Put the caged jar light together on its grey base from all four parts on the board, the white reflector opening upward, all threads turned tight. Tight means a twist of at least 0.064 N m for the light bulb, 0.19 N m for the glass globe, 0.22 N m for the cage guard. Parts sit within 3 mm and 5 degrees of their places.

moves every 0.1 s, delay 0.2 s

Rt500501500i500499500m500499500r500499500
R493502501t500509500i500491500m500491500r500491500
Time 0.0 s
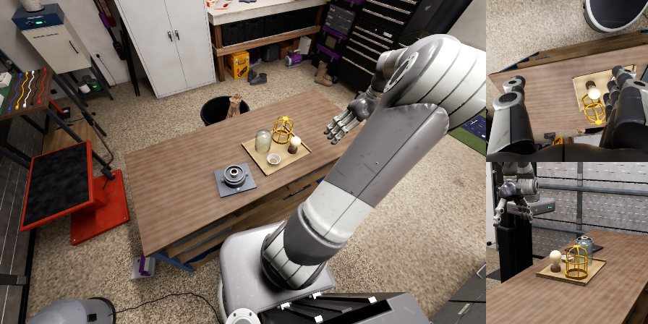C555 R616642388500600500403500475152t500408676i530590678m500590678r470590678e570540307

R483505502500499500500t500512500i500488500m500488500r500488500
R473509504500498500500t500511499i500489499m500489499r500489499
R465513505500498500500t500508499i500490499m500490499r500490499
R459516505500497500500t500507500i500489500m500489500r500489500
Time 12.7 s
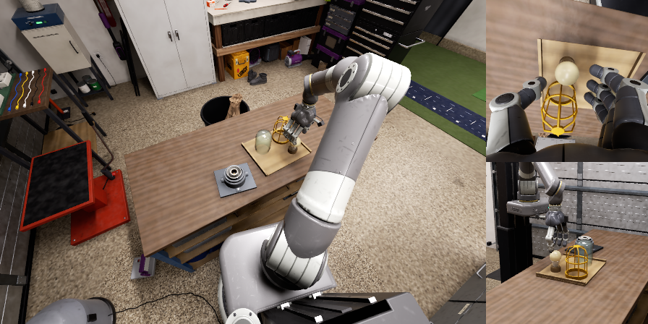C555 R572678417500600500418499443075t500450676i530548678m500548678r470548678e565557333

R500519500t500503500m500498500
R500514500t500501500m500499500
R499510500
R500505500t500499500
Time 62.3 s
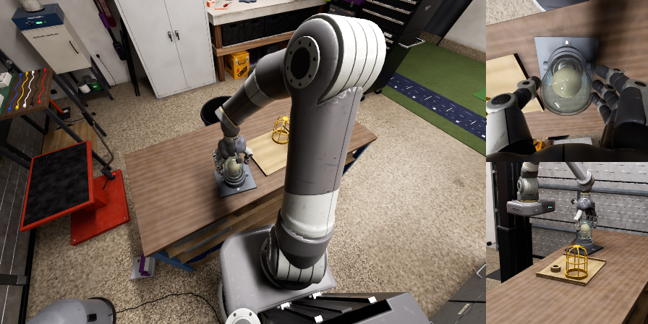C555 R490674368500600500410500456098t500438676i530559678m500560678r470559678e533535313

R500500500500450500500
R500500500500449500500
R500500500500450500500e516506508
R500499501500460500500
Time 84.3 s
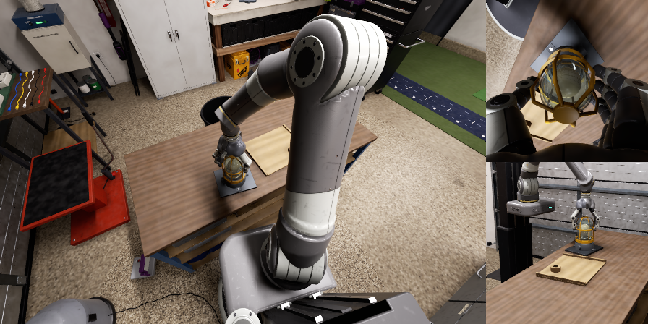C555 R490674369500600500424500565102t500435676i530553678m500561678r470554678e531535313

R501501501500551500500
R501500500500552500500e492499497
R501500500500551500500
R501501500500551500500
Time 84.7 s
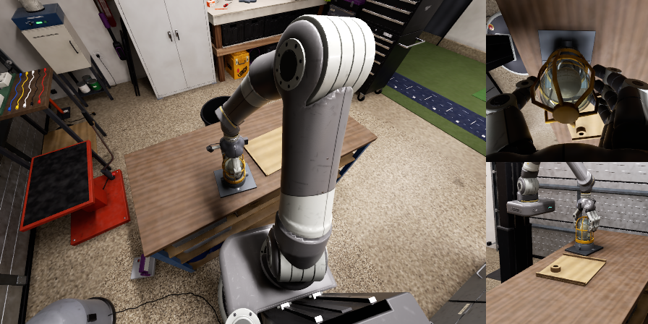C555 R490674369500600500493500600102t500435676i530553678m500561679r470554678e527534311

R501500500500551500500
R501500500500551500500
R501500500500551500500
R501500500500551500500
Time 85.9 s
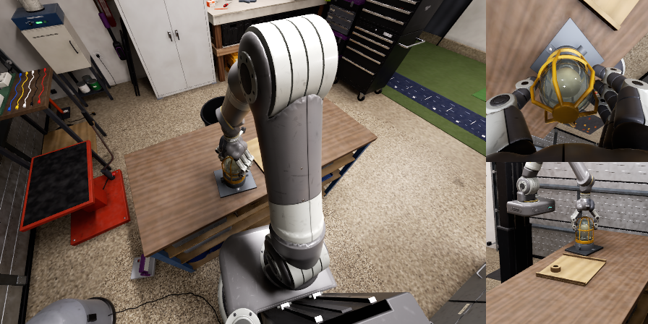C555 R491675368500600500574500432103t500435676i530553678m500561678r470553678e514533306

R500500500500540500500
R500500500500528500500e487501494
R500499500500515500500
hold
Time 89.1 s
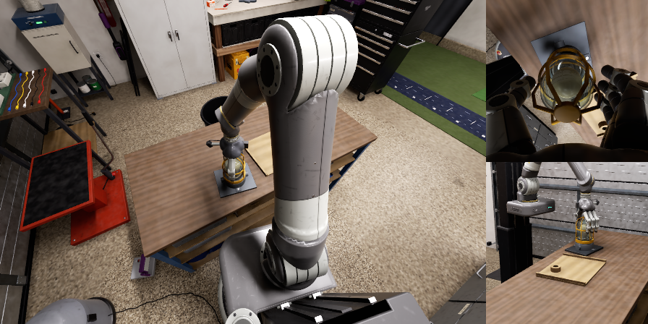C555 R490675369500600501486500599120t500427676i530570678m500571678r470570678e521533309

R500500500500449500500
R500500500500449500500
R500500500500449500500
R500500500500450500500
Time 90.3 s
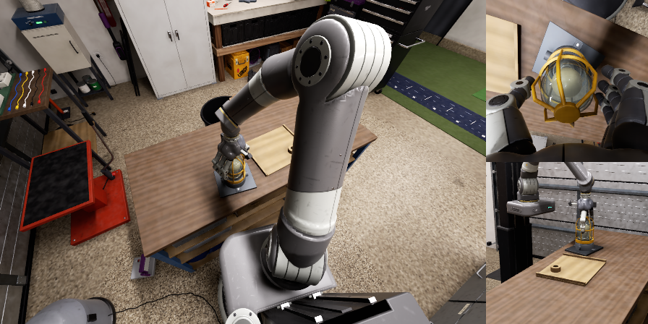C555 R490674369500600500442500419120t500427676i530570678m500571678r470570678e537536315

R500501500500451500500
R500500500500460500500e515507508
R500500500500472500500
R500500500500485500500
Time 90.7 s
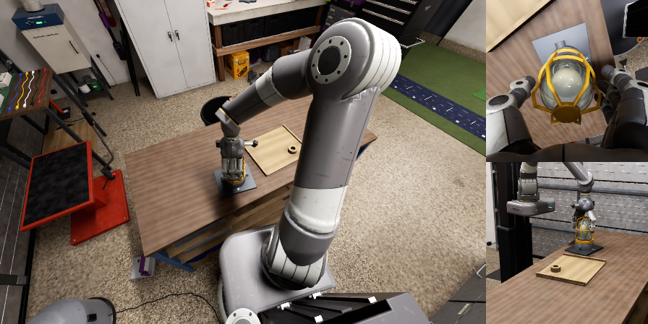C555 R490674369500600500510500401120t500427676i530570678m500571678r470570678e544539319

hold
hold
hold
Rt500504500i500496500m500495500r500496500
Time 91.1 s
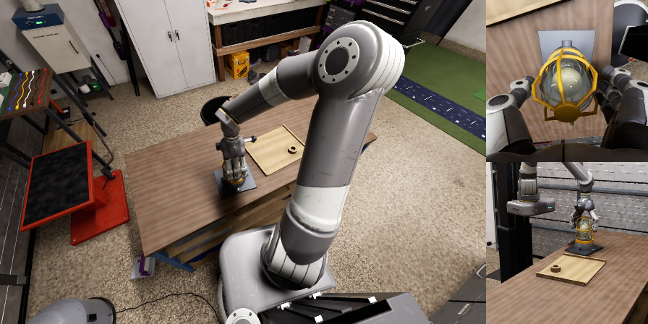C555 R490675369500600500524500403120t500427676i530570678m500571678r470570678e545539319

Rt500505500i500495500m500494500r500495500
Rm500494500r500495500
Rt500503500i500495500m500494500r500495500
Rt500502500i500495500m500494500r500495500
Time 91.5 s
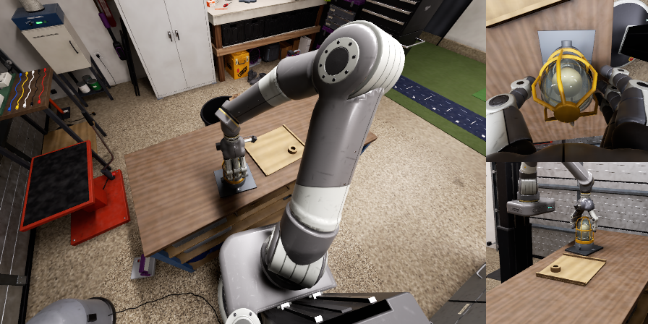C555 R490675369500600500523500403110t500431676i530566678m500565678r470566678e545539319

Rt500502500i500495500m500494500r500495500
Rt500503500i500495500m500499500r500495500
Rt500504500i500495500r500495500
Rt500505500i500495500r500495500
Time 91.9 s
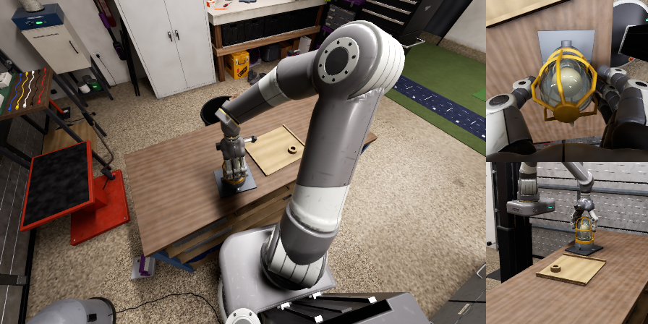C555 R490675369500600500523500403106t500433676i530561678m500562678r470561678e545539319

Rt500505500i500495500r500495500
Rt500499500i500495500r500495500
Rt500499500i500499500r500495500
Rt500504500i500499500m500497500r500499500
Rt500511501i500497500m500494501r500497500
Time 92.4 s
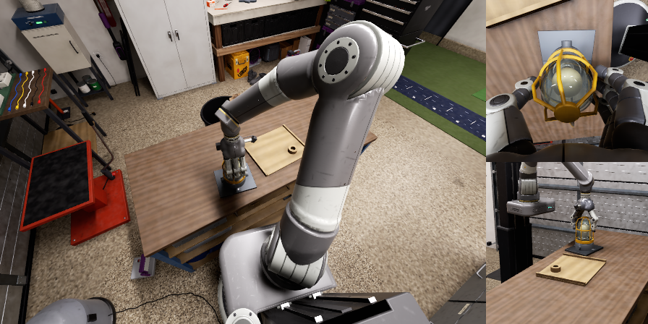C555 R490675369500600500523500403106t500434676i530556678m500563678r470555678e545539319

Rt500517500i500494500m500492501r500495500
Ri500493500m500491501r500493500
R500500500500502500500t500516500i500491500m500490501r500491500
R500500500500511500500t500516500m500489500
R500500500500522500500
R500500500500536500500m500490500r500492500
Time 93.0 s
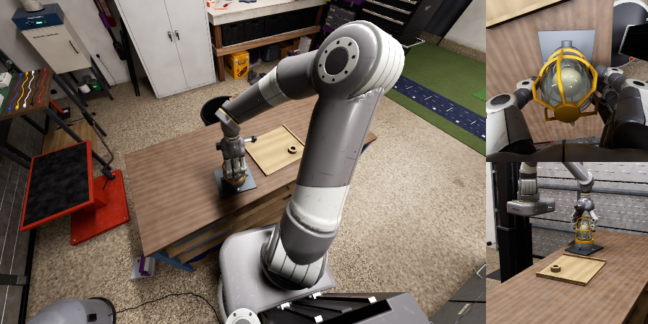C555 R490675369500600500520500402102t500437676i530555678m500562678r470555678e544539319

R500500500500547500500
R500500500500551500500
R500500500500551500500
R500500500500551500500
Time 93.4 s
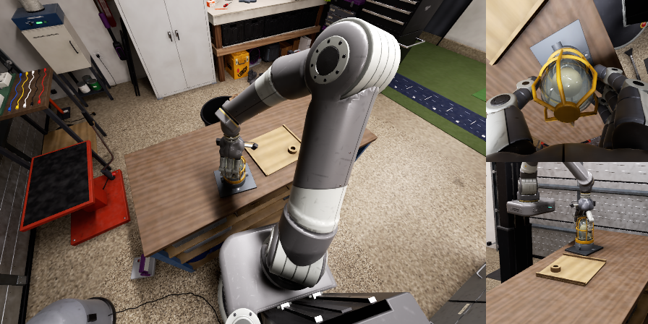C555 R490675369500600500461500408102t500437676i530555678m500562678r470554678e538537316

R500500500500551500500
R500500500500551500500
R500500500500551500500
R500500500500551500500
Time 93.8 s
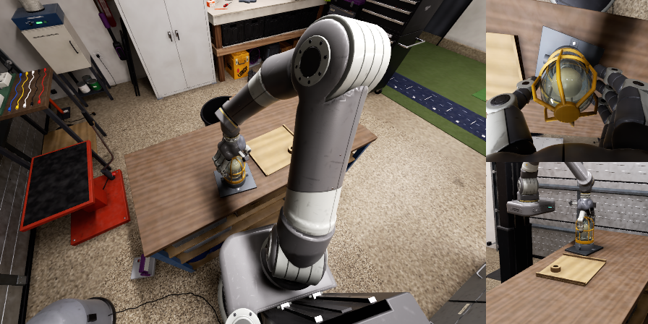C555 R490675369500600500404500472102t500437676i530555678m500562678r470554678e532535314

R500500500500551500500
R500500500500551500500
R501500500500551500500
R501500500500551501500
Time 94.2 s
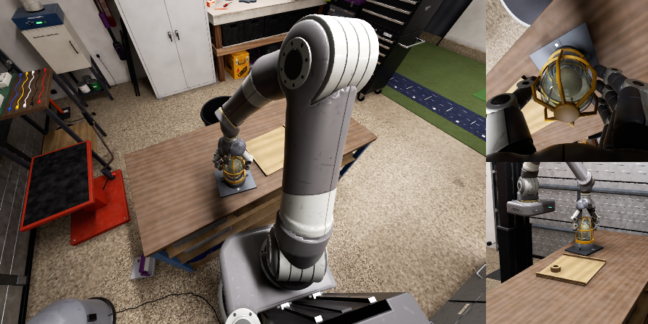C555 R490675369500600500408500540102t500437676i530555678m500562678r470554678e527534311

R501500500500551501500
R501500500500551500500
R500500500500551500500
R500500500500551500500
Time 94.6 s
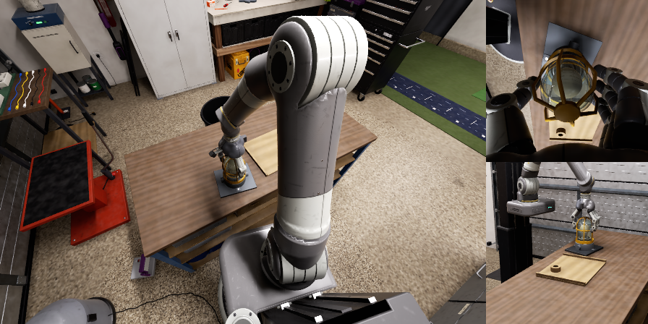C555 R490675369500600500465500593102t500437676i530555678m500562678r470554678e522533310

R501500500500551500500e494500497
R501501500500551500500
R501500500500551500500
R500500500500551500500
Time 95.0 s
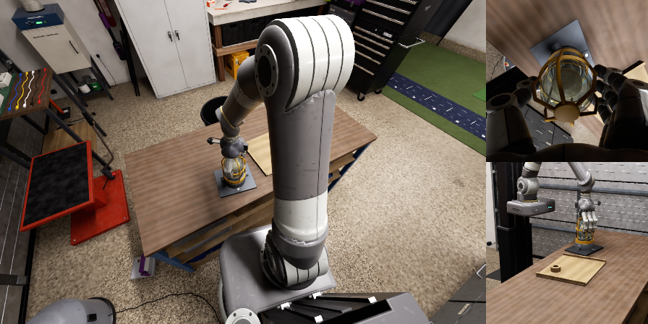C555 R490675369500600500542500591102t500437676i530555678m500562678r470554678e519533308

R500501500500551500500
R501500500500551500500
R501500500500551500500
R500501500500551499500
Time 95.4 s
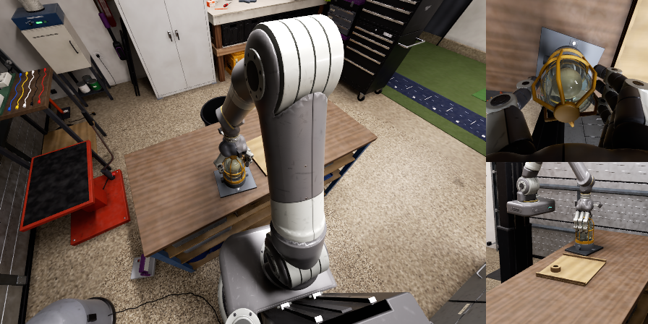C555 R490675369499600500594501534102t500437676i530555678m500562678r470554678e514533306

R500501500500551499500
R500500500500551500500
R500500500500550500500
R500501500500546500500
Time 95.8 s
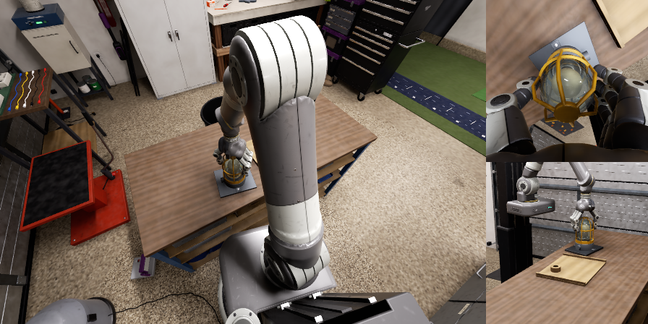C555 R490675369500600500590500457102t500437676i530555678m500562678r470554678e510533304

R500501500500540500500
R500500500500533500500
R500500500500527499500
R500500500500521499500
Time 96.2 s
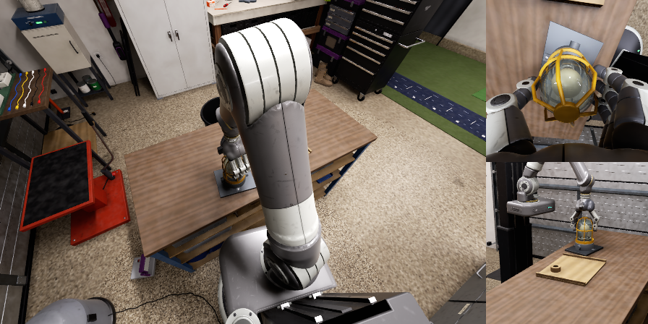C555 R490675369499600500544500410102t500437676i530555678m500562678r470554678e506534303

R500500500500515500500
R500500500500509500500
Re495501499
hold
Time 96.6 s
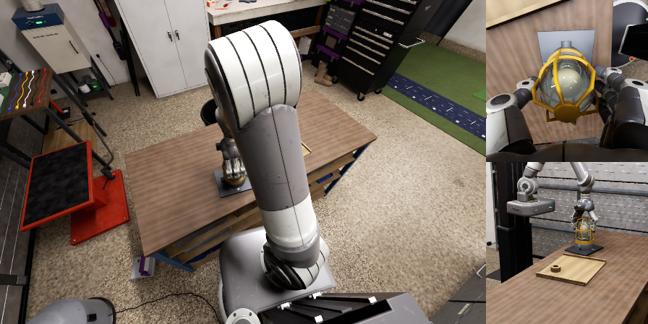C555 R490675369500600500519500402102t500437676i530554678m500562678r470555678e504534302

hold
Rt500512500i500495500m500493500r500493500
Rt500504500i500498500m500498500r500498500e496501498
Rt500499500i500501500m500501500r500501500
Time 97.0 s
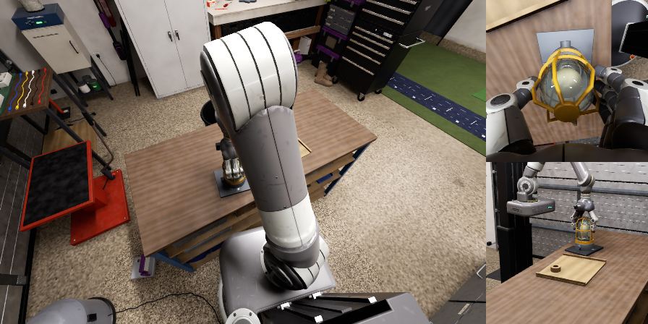C555 R490675369501600500519500402102t500437676i530554678m500562678r470555678e503534302

Rt500498500i500502500m500502500r500502500e494501498
R501500500500502501500t500497500i500503500m500503500r500503500
Rt500496500i500504500m500504500r500504500e495501498
Rt500489500i500516500m500511500r500514500
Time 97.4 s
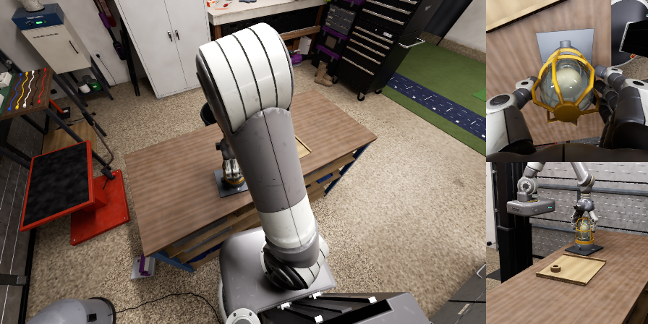C555 R490675369500600500518500402106t500434676i530556678m500564678r470557678e501535301

R499499500t500482500i500518500m500516501r500521500
R500491500t500483501i500525500m500517501r500522500
R501481500t500490500m500509500r500515499
R500471500t500494500i500510499m500505499r500508499
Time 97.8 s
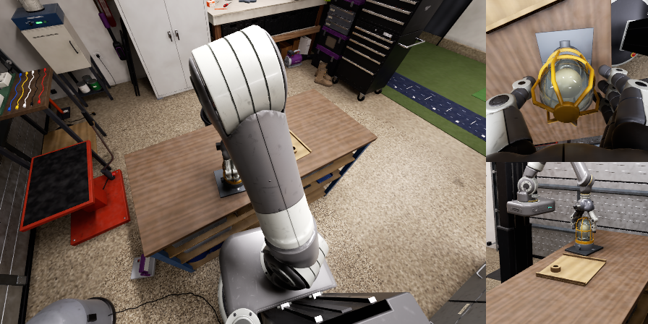C555 R490675368500600500517500401133t500421676i530572679m500578678r470574679e501534300

R499464500t500495499
R500458500r500502500
R502454500t500498500m500501500
R508453499
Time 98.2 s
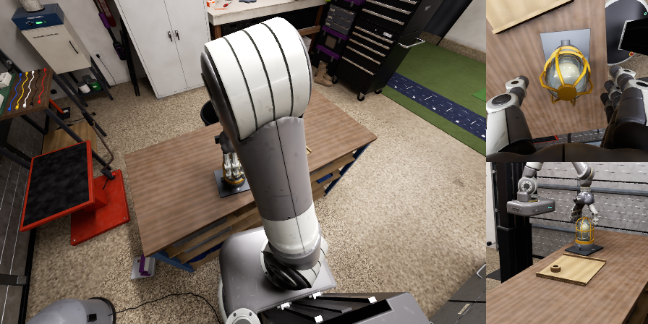C555 R490661369499600500517500401149t500413676i530585678m500585678r470585678e508529291

R516456497t500501500
R528465495
R537475493
R541484492
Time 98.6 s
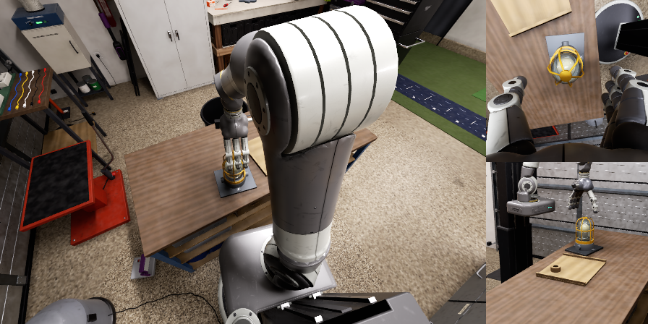C555 R495641368499600501517501401150t500412676i530586678m500586678r470586678e521525282

R540490493
R535494494
R530498494
R524499495
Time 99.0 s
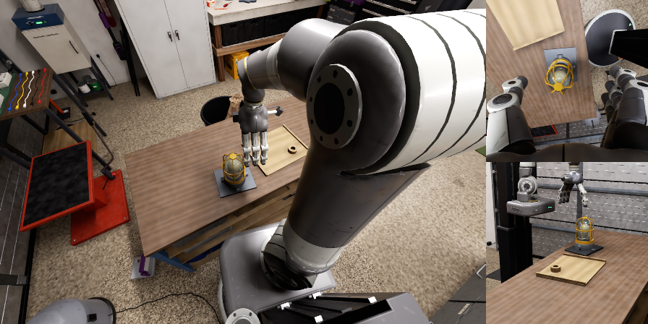C555 R512634365499600500517501401150t500412676i530586678m500586678r470586678e532524276

R518499497
R510500498
R503501499500500499500
R500500500
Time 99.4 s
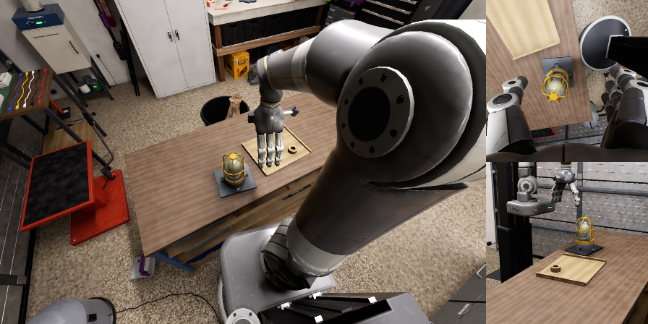C555 R522634363499600500517500401150t500412676i530586678m500586678r470586678e535524274

hold
hold
hold
hold
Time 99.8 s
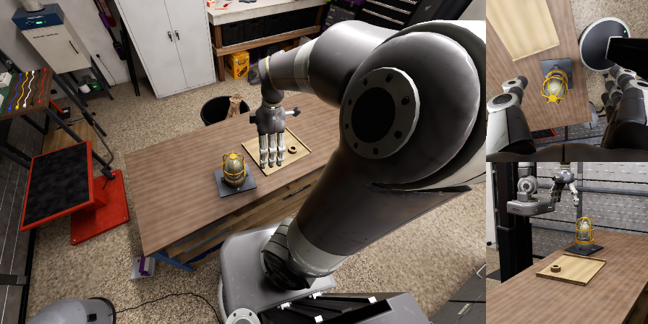C555 R522634363500600500517500401150t500412676i530586678m500586678r470586678e536524274

hold
hold
hold
hold
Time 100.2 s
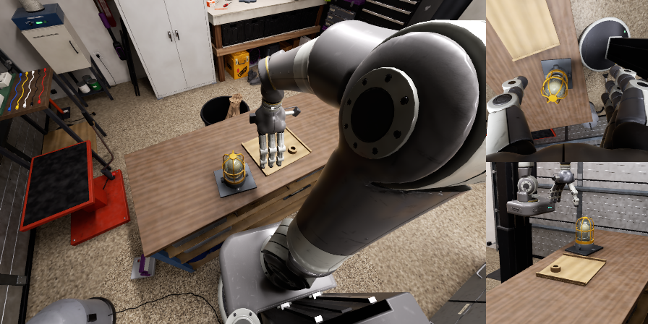C555 R522634363500600500517500401150t500412676i530586678m500586678r470586678e536524274

hold
hold
hold
hold
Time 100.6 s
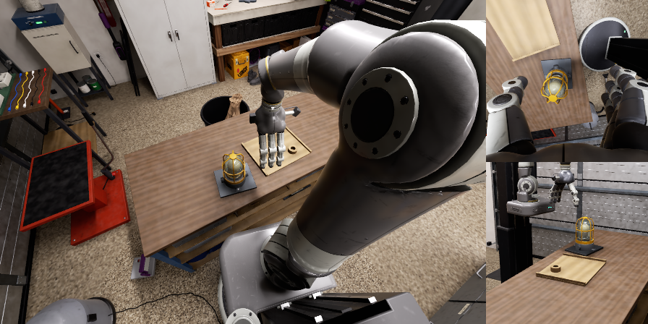C555 R522634363500600500517500401150t500412676i530586678m500586678r470586678e536524274

done
